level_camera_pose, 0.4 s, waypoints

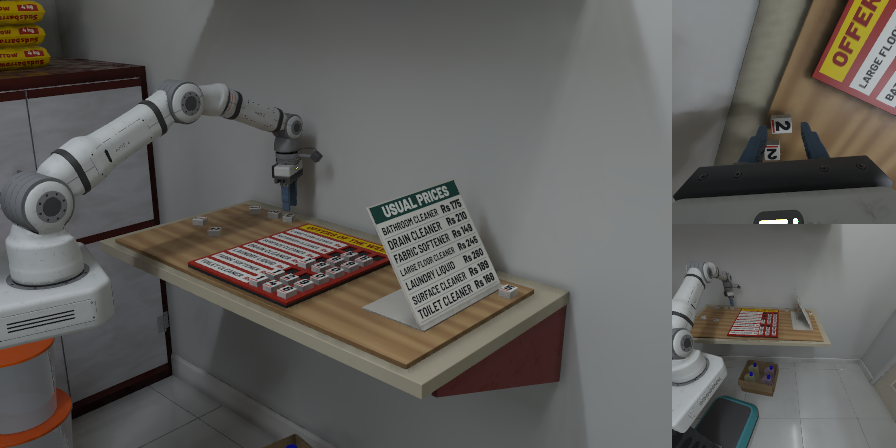R -139 577 1945, 0 100 -1, -27 0 -96, 47. Base. Camera 1501, 0 31 95, 100 1 0
R465644736500600499473500404047 B500500500

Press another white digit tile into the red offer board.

R465647738500600500471500404047
